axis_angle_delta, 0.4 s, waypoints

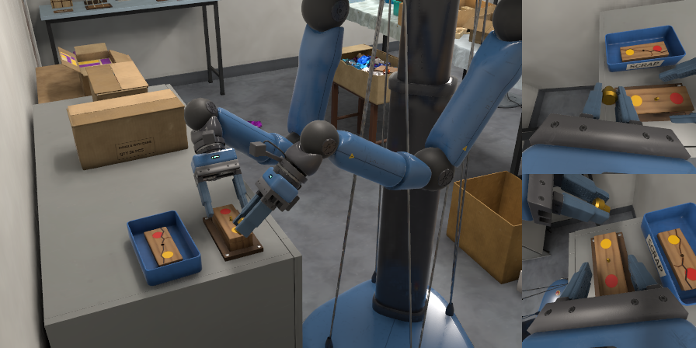R 491 -291 961, 51 52 -68, 71 -70 0, 66. L 570 -211 982, 57 -50 -66, -78 -58 -23, 27. Base. Camera 1357 215 1574, -79 -38 -47, -42 91 -4

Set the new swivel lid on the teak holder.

right position: -6.0 -6.1 2.0; rotation: 0.25 -0.31 -0.92 12.4
left position: -0.6 -5.8 -1.0; rotation: 0.65 0.74 -0.14 23.5; gripper: 1.5
base: 0.0 0.0 0.0
